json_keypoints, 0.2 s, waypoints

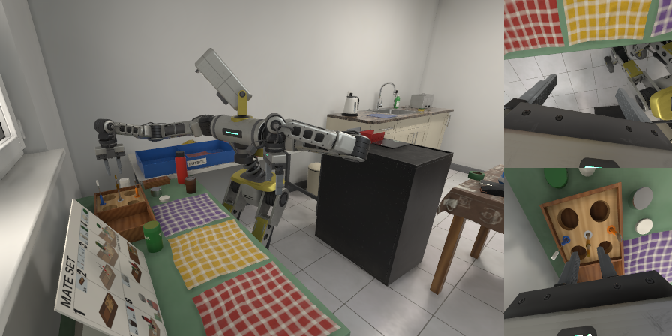R 480 -394 187, 0 0 -100, -94 34 0, 33. L 250 320 242, 0 0 -100, -64 -77 -1, 110. Base. Camera 902 746 592, -73 -58 -35, -62 78 -1
{"right": {"points": [480.1, -393.6, 307.3, 505.4, -402.6, 187.3, 455.1, -384.5, 187.3]}, "left": {"points": [249.9, 319.2, 362.1, 209.0, 269.6, 241.7, 291.6, 369.9, 242.4]}, "base": [0.0, 0.0, 0.000]}

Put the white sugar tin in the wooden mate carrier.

{"right": {"points": [450.2, -443.0, 321.2, 484.2, -455.3, 201.2, 416.0, -430.7, 201.3]}, "left": {"points": [249.8, 320.5, 362.2, 208.9, 269.6, 242.4, 290.7, 370.6, 242.1]}, "base": [-0.4, 0.0, 0.000]}
